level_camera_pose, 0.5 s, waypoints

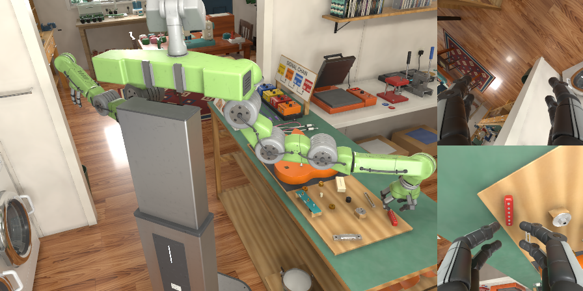R 625 884 959, 3 94 34, -99 -1 12, 32, tips 19 -24 146, 18 24 147, -18 24 147, -18 -24 147. L -732 659 1648, -1 84 54, -54 45 -71, 126, tips 18 74 147, 18 -74 147, -18 -74 147, -18 74 147. Base. Camera 966, -3 52 85, 100 5 0
R656721490503594534401499512032t500500500i500500500m500500500r500500500 L317665662499584554446545429126t500500500i500500500m500500500r500500500 B500500500

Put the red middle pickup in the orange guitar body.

R656731490504594533401500511032 L317665662500584554446545429126
